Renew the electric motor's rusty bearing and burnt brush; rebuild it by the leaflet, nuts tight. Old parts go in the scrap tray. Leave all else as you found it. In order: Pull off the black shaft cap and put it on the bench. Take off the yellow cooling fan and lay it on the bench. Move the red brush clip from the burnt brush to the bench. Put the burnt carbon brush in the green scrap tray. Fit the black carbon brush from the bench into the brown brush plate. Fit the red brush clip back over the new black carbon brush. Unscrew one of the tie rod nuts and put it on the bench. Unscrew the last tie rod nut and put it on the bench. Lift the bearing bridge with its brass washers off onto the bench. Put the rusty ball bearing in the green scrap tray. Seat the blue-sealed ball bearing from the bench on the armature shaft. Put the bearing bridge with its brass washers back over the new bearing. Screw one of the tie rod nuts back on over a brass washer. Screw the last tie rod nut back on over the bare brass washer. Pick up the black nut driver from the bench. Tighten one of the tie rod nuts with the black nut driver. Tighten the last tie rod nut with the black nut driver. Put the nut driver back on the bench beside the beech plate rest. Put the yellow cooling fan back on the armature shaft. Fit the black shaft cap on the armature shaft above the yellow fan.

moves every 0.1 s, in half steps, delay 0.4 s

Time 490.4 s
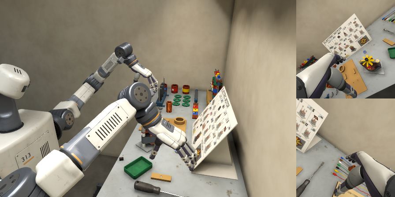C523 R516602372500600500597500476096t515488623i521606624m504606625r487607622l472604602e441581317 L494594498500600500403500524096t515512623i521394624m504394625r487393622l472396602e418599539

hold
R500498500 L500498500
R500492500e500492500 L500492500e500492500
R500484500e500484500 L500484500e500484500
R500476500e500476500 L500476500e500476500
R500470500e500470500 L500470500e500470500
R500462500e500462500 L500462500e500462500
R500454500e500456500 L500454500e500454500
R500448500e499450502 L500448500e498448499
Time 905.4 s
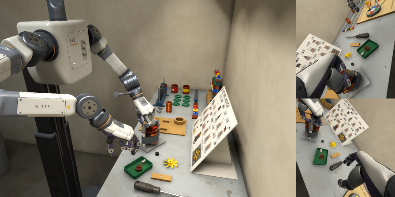C523 R477614396497600498596503527055t515512624i524582626m506581626r490540566l479539559e384543354 L494630467504600505424500565004t517467606i518439608m506457574r490460566l479461559e464602561

L502502501502508501500t501501499i500502499
L502502501502564501500t501498498i501504497m500500498r500500498l500499499e532482561
L500502500503600499500m500500497r500500497l501499498
L500502500500612500500t500496499i501504498m500500497l501500497
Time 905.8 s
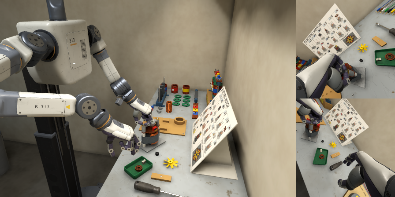C523 R476614396497600498596503527055t515512624i524582626m506581626r490540566l479539559e384543354 L494629467501600506401500511000t517465607i518443609m506457574r490460566l479461559e455609545

L498502499499612502500i501505498m500500497r500500497l501500498
L499502497499612502500t500496499m500500497r500500497l500500498e568432575
L497502497499614502500t500496498i501506497m500500497l500500498
L496502499499612502500t501495498i501507497m500500497r500500497l500500498
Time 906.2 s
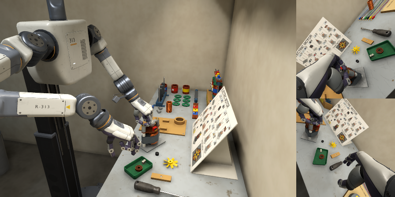C523 R477614396497600498596503527055t515512624i524582626m506581626r490540566l479539559e384543354 L494630467505600506422500563000t518465606i519444608m506457571r490460563l479460557e463603559

L496502499499614502500t501493497m500500497l501499498
L497502501499612502500m500500497r500499497l501499498e554448482
L497502501497590501500l500499498
L497500501497548501500m500499498r500499498
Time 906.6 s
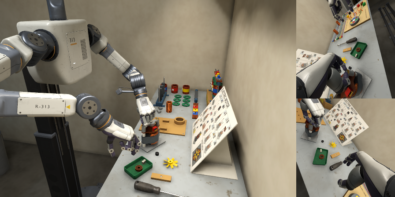C523 R477614396497600498596503527055t515512624i524582626m506581626r490540566l479539559e384543354 L494630466507600502488499599000t517465606i519444608m506457568r490460560l479461555e477589570

Lm500499498l500499499
L499502502
Lm500499499r499499499l500499499
Lt501495497i501506497r500499499
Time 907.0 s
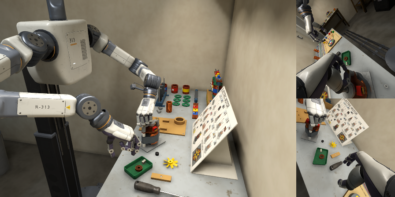C523 R477614396497600498596503527055t515512624i524582626m506581626r490540566l479539559e384543354 L494629465507600497546500589000t518465606i519444608m506456565r490459558l479459552e485582566

Lt500498499i500502499
Lt500501500i500499500m500501501r500501501l500501501
Lt500503500i500497500r500501501
Lt500506500i500495500
L500500500t500504500
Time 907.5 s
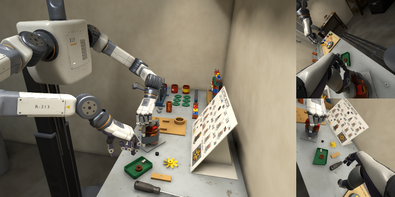C523 R477614396497600498596503527055t515512624i524582626m506581626r490540566l479539559e384543354 L494629465506600497546500589000t518465606i519444608m506455563r490458556l478458551e485582566

hold
Li499497500m500500504r500500503l500500502
L501498498t500502500i499495500m500500506r500501504l500500503
L500486500m500500506l501501503
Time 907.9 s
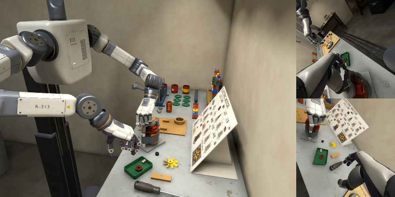C523 R477614396497600498596503527055t515512624i524582626m506581626r490540566l479539559e384543354 L494630466506600497546500589006t518469606i519440608m506456564r490459557l478459552e485582566

L499474502500498500500t500502500m500500506l500501502
L496462509500486500500r500500502l500500502
L493462519500472500500m500500503l500500502
L489468528500458500500r500500502
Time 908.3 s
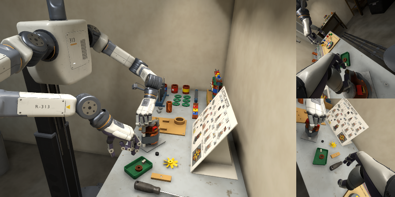C523 R477614396497600498596503527055t515512624i524582626m506581626r490540566l479539559e384543354 L494629466506600497546500589010t518471606i518435608m506456569r490460561l478459555e485582566

L487480534500448500500m500500501r500500502l500500502
L486488537500440500500r500500502
L486494537500436500500r500500502l501500501
L487498534500434500500r500500502l501501501
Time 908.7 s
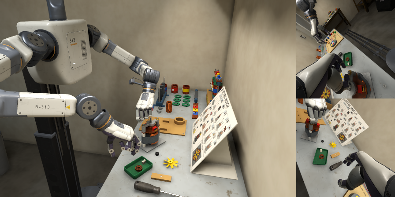C523 R477614396497600498596503527055t515512624i524582626m506581626r490540566l479539559e384543354 L493622469507600498530500595011t518471606i518434608m506456573r490460563l478460557e484580572

L488500532500434500500l501501501
L488504532500434500500
L488510532500434500500
L491518529500434500500
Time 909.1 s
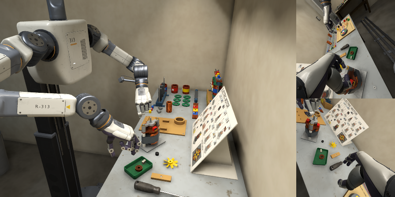C523 R477614396497600498596503527055t515512624i524582626m506581626r490540566l479539559e384543354 L490620476507600501487500599011t518471606i518434608m506456574r490460565l479460559e477583581

L492526527500434500500
L491536524500432500500
L491544522502434501500
L493554519502434501500e449544470
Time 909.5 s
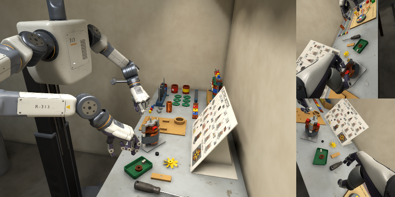C523 R477614396497600498596503527055t515512624i524582626m506581626r490540566l479539559e384543354 L488622483506600504444500583011t518471606i518434608m506456574r490460566l479461559e468591583

L494562515503436499500e451542466
L495568513501438498500e450540464
L496570509500444500500
L498568506500450500500
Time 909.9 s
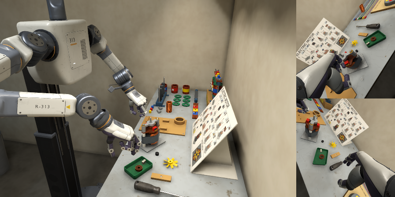C523 R477614396497600498596503527055t515512624i524582626m506581626r490540566l479539559e384543354 L486630488503600506413500549011t518471606i518434608m506456574r490460566l479461559e457600579

L499564504503458499500
L499558502503466499500
L499552502500472500500
L502542501500482500500
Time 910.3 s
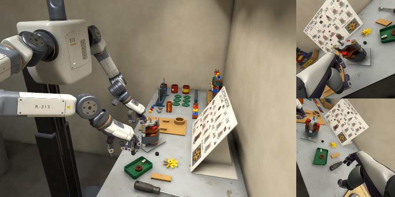C523 R477614396497600498596503527055t515512624i524582626m506581626r490540566l479539559e384543354 L485644490501600506400500510011t518471606i518434608m506456574r490460566l479461559e447608571

L500530500
L502514501
L500506500
hold
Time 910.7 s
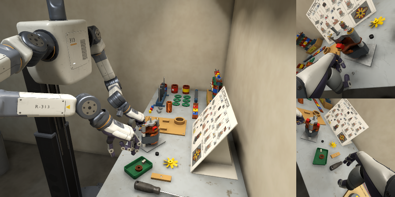C523 R477614396497600498596503527055t515512624i524582626m506581626r490540566l479539559e384543354 L485655491499600507401500490011t518471606i518434608m506456574r490460566l479461559e441611566

hold
hold
L500504500500510500500e512494513
L500508500500522500500
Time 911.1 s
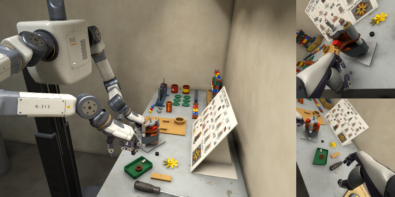C523 R477614396497600498596503527055t515512624i524582626m506581626r490540566l479539559e384543354 L485657490499600507401500489011t518471606i518434608m506456574r490460566l479461559e441611566

L502512501500530500500
L500516500500532500500
L503518499498526499500
L502520501498520499500
L501518498
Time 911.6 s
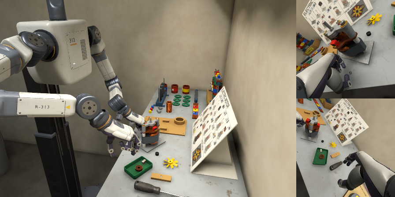C523 R477614396497600498596503527055t515512624i524582626m506581626r490540566l479539559e384543354 L485658490500600508400500502011t518471606i518434608m506456574r490460566l479461559e443610570

L500514500500504500500
L501508498
L500504500
hold
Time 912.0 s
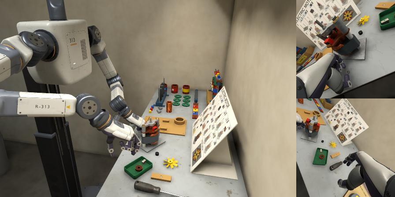C523 R477614396497600498596503527055t515512624i524582626m506581626r490540566l479539559e384543354 L486662490502600507401501516011t518471606i518434608m506456574r490460566l479461559e445608574

Lt500495500i500506499
hold
Li500505500
Li501505500
Lt500499500i501505500
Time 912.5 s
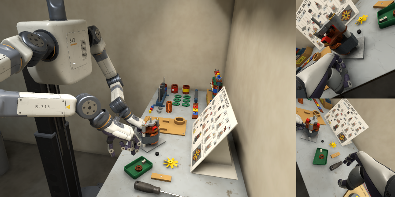C523 R477614396497600498596503527055t515512624i524582626m506581626r490540566l479539559e384543354 L486663490502600507401501517011t518471606i518434608m506456574r490460566l479461559e445608573

Lt500499500i501505500
Lt500497500i500505500
Lt500497500i500505500
Lt500500499i500501499
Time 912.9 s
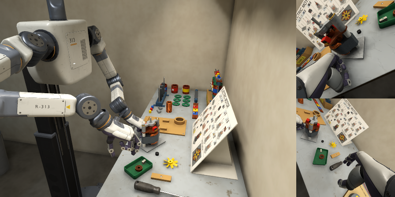C523 R477614396497600498596503527055t515512624i524582626m506581626r490540566l479539559e384543354 L486663490502600507401501517003t518466606i519441608m506456574r490460566l479461559e445608573

Lt501497498i501503498m500500499r500500498l500500499
Li501503497m500500497r500500497l500500497
Lt501495498i501504498
Lt500494498i500505498m500500497r500500497
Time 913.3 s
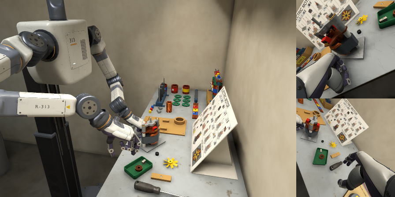C523 R477614396497600498596503527055t515512624i524582626m506581626r490540566l479539559e384543354 L486663490502600507401501517000t517466607i519445609m506456574r490460566l479461559e445608573

Lt501494497i501506497m500500497r500500497l501499498
Lt501493497m500500497l501499498
Lm500500497r500500497l501499498
Lm500500497l500500498
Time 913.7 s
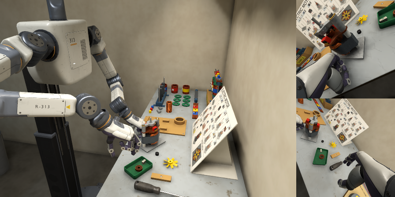C523 R477614396497600498596503527055t515512624i524582626m506581626r490540566l479539559e384543354 L486663490502600507401501517000t518466606i519445608m506456571r490460563l479461557e445608573

Lm500500497r500500497l500500498
Le523490502
Lm500500497r499499498l500499498e554478505
Le573466504
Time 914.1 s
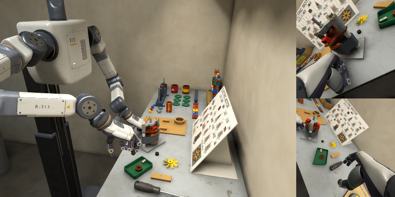C523 R477614396497600498596503527055t515512624i524582626m506581626r490540566l479539559e384543354 L486663490502600507401501517000t518465607i519445608m506456568r491460560l479460554e445608573

Le577462499
Lm500499499r500499499l500499499e577458495
Le576458490
Le574456485
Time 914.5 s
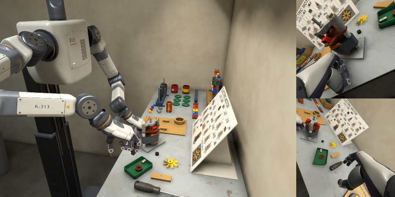C523 R476614396497600498596503527055t515512624i524582626m506581626r490540566l479539559e384543354 L486663490502600507401501517000t518465607i519445608m506456564r490460557l479459552e453604574

Lr500498499e570454479
Le566450474
Le563448468
Le561448463
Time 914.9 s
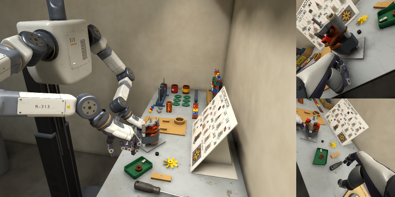C523 R476614396497600498596503527055t515512624i524582626m506581626r490540566l479539559e384543354 L486663490502600507401501517000t518465607i519445608m506455563r490459556l478458551e469596572

Le558448460
L500498500e552448460
L500488500e533462474
L501472498e518476492
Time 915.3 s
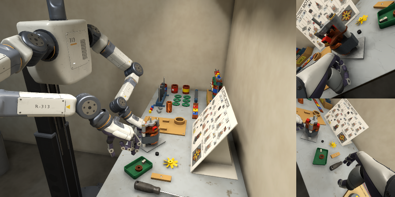C523 R477614396497600498596503527055t515512624i524582626m506581626r490540566l479539559e384543354 L486663490502600507401501517000t518465607i519445608m506455563r490457556l478458551e482586566

L498456499501498503500e511482504
L500442500e512478507
L500430500500496500500e514472508
L503416499500494500500e517468506
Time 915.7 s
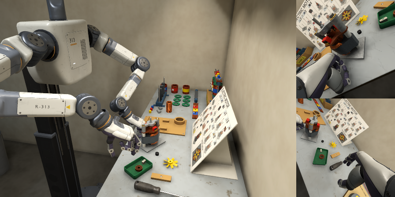C523 R477614396497600498596503527055t515512624i524582626m506581626r490540566l479539559e384543354 L486662490502600507401501517000t518465607i519445608m506455563r490457556l478458551e489578561

L503408497500492500500e521462501
L507402498500490500500e526452495
L508400497500490500500e524452492
L510400497502488501500e520456493
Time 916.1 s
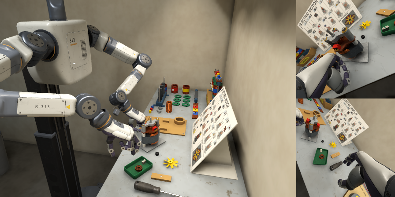C523 R477614396497600498596503527055t515512624i524582626m506581626r490540566l479539559e384543354 L486649490501600507401500514000t518465607i519446608m506455563r490457556l478458551e492572563

L511400498502488501500e517460494
L517400496500488500500e516458491
L524402494500486500500e523438485
L533408491500486500500e526410478
